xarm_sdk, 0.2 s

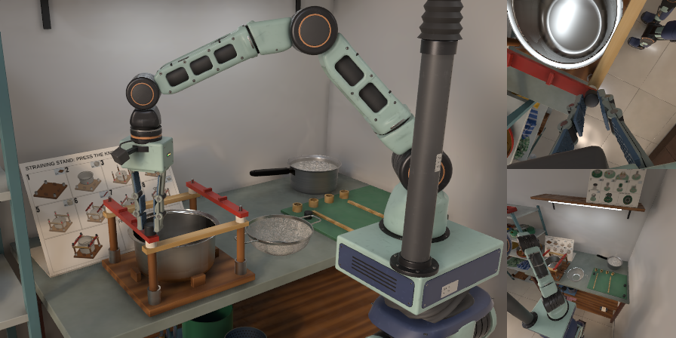R 355 472 1074, 1 1 -100, -75 -66 -1, 24. Base. Camera -652 916 1551, 77 -55 -32, -58 -82 1
arm.set_servo_cartesian([354.6, 472.4, 1073.6, -179.3, 0.2, -48.8])
arm.set_gripper_position(150)
base.move(0.0, 0.0, 0.0)

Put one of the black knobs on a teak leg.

arm.set_servo_cartesian([355.0, 472.7, 1072.5, -179.6, 0.2, -48.8])
arm.set_gripper_position(3)
base.move(0.0, -0.2, 0.0)
